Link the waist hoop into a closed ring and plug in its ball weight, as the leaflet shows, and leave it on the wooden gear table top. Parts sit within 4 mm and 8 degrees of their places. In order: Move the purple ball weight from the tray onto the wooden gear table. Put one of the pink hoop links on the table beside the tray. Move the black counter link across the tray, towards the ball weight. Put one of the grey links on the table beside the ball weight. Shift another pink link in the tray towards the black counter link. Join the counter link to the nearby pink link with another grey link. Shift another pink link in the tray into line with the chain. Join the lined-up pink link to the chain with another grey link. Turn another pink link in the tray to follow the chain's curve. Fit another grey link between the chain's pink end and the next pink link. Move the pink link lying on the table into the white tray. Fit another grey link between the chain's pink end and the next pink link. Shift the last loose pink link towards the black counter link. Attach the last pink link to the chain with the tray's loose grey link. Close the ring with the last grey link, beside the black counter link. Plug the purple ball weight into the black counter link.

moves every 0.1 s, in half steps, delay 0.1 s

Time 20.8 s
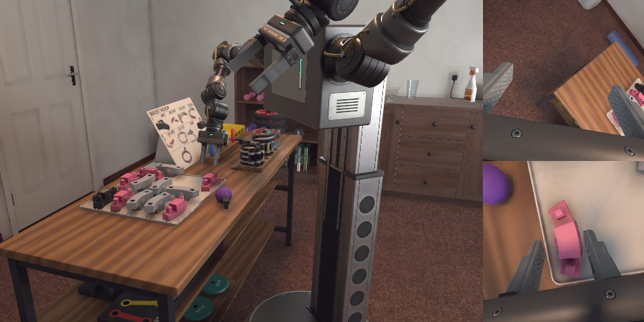C518 R466627621487591462406500534045e482527700 L499522434426566488467479592110e609454436

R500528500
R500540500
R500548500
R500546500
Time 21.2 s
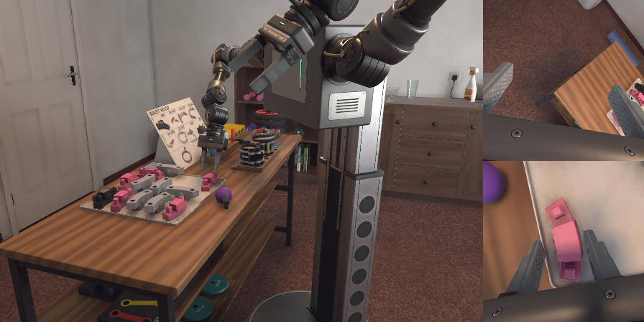C518 R466634621486591462406500534045e480532698 L499522434426566488467479592110e609454436

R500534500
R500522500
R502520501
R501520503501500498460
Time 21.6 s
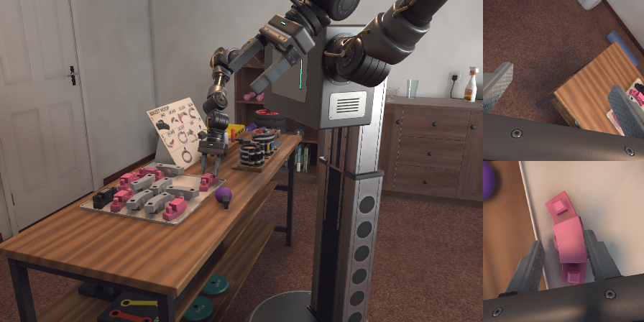C518 R466637620484591462406498534046e479534697 L500522434426566488467479592110e609454435

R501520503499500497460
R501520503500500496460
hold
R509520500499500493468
